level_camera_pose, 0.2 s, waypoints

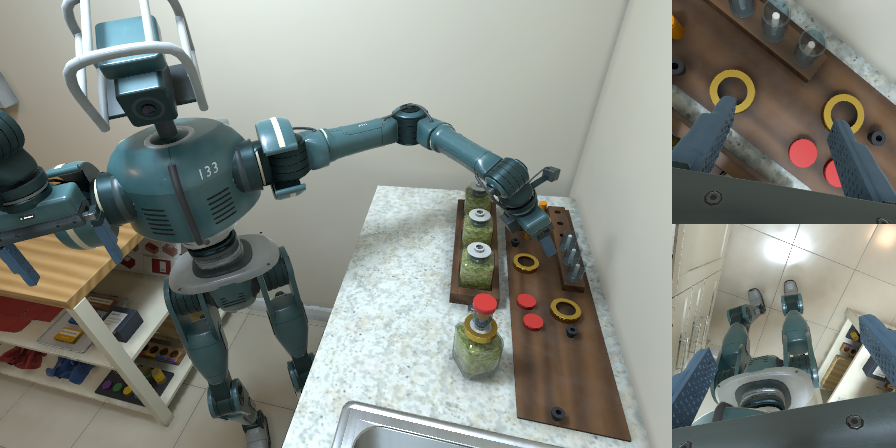R -436 366 426, 0 100 0, -96 0 -29, 110. L 384 604 662, 50 86 9, 18 0 -98, 72. Base. Camera 761, -7 61 79, 99 11 0
R391591357500600500404500471110 L596651416550586509518500402072 B500500500

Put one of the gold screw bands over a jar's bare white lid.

L602653405548587507514500401072
